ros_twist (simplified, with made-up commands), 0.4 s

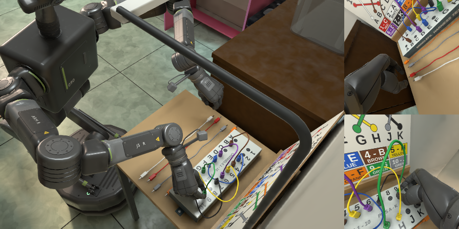R 668 -190 70, 49 18 -85, 36 -93 0, 0, tips 15 37 124, 16 57 126, 6 45 62, -10 43 56, -22 41 51. L 583 135 99, 8 25 -97, -96 29 0, 8, tips 15 -30 124, 16 -63 125, 6 -43 74, -10 -40 66, -21 -39 60. Base. Camera 714 -543 900, -24 57 -79, 92 39 0

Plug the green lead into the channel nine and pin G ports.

right_twist: {linear: {x: 0.004, y: -0.001, z: -0.019}, angular: {x: 0.00, y: 0.00, z: 0.00}}
right_gripper: {position: 0.000}
right_thumb: {thumb_x: 0.000, thumb_y: 0.004, thumb_z: -0.002}
right_index: {index_x: 0.000, index_y: 0.000, index_z: 0.000}
right_middle: {middle_x: 0.000, middle_y: 0.000, middle_z: 0.000}
right_ring: {ring_x: 0.000, ring_y: 0.000, ring_z: 0.000}
right_little: {little_x: 0.000, little_y: 0.000, little_z: 0.000}
left_twist: {linear: {x: -0.002, y: 0.000, z: 0.001}, angular: {x: 0.00, y: 0.00, z: 0.00}}
left_gripper: {position: 0.009}
left_thumb: {thumb_x: 0.000, thumb_y: 0.000, thumb_z: 0.000}
left_index: {index_x: 0.000, index_y: 0.000, index_z: 0.000}
left_middle: {middle_x: 0.000, middle_y: 0.000, middle_z: 0.000}
left_ring: {ring_x: 0.000, ring_y: 0.000, ring_z: 0.000}
left_little: {little_x: 0.000, little_y: 0.000, little_z: 0.000}
cmd_vel: {linear: {x: 0.000, y: 0.000}, angular: {z: 0.000}}
